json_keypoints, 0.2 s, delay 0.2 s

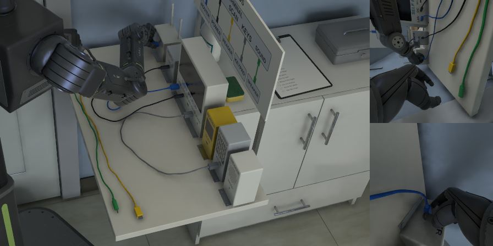R 655 40 898, 63 -34 -69, 46 89 -1, 2, tips 18 31 103, 14 53 106, 5 38 53, -9 36 47, -18 35 43. L 408 192 933, 49 51 -71, -72 69 0, 16, tips 13 -19 104, 13 -60 105, 5 -36 62, -8 -34 55, -18 -33 50. Base. Camera -638 -1077 2263, 57 41 -72, 66 -75 9
{"right": {"points": [578.7, 80.2, 980.8, 649.8, 29.8, 897.6, 660.0, 49.4, 897.4], "thumb": [17.9, 30.9, 102.8], "index": [13.8, 53.5, 105.9], "middle": [5.4, 37.7, 52.8], "ring": [-8.7, 36.0, 47.1], "little": [-18.3, 35.2, 42.9]}, "left": {"points": [349.7, 130.7, 1018.0, 395.1, 204.6, 933.2, 421.2, 179.7, 933.1], "thumb": [12.6, -19.3, 104.1], "index": [12.5, -59.7, 105.5], "middle": [5.4, -36.1, 62.4], "ring": [-8.1, -34.1, 55.2], "little": [-18.0, -32.7, 50.0]}, "base": [0.0, 0.0, 0.000]}

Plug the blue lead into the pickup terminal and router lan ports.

{"right": {"points": [582.8, 77.3, 978.8, 654.0, 26.4, 896.1, 663.4, 44.0, 895.8], "thumb": [18.0, 30.2, 102.8], "index": [13.8, 52.7, 105.9], "middle": [5.4, 37.8, 52.9], "ring": [-9.0, 35.5, 46.9], "little": [-18.0, 35.2, 42.9]}, "left": {"points": [351.4, 129.6, 1017.6, 396.6, 203.6, 932.7, 422.7, 178.8, 932.6], "thumb": [12.5, -19.2, 104.1], "index": [12.2, -60.1, 105.4], "middle": [5.6, -36.3, 62.4], "ring": [-8.1, -34.1, 54.8], "little": [-17.8, -32.7, 50.1]}, "base": [0.1, 0.0, 0.000]}
